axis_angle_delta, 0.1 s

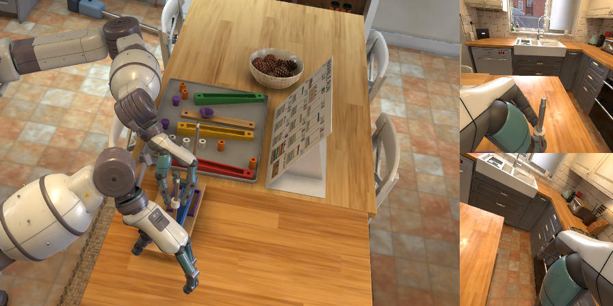R 777 -553 288, 0 0 -100, 87 -50 0, 119, tips 21 -14 152, 30 130 154, 6 130 155. L 780 -269 204, 5 -57 -82, -100 -8 -1, 7, tips 22 -38 153, 24 -76 155, 9 -54 85. Base. Camera 816 -1385 1345, 6 75 -65, 99 3 12

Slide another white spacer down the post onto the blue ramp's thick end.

right position: 0.0 0.0 0.0; rotation: 0.88 -0.44 0.16 0.1; thumb: 0.0 0.0 0.0
left position: -0.1 0.0 -4.5; rotation: 0.28 0.92 -0.29 0.1; gripper: 0.0; thumb: 0.0 -0.3 -0.1; index: 0.0 0.5 -0.1; middle: 0.0 -0.1 -0.1
base: 0.0 0.0 0.0
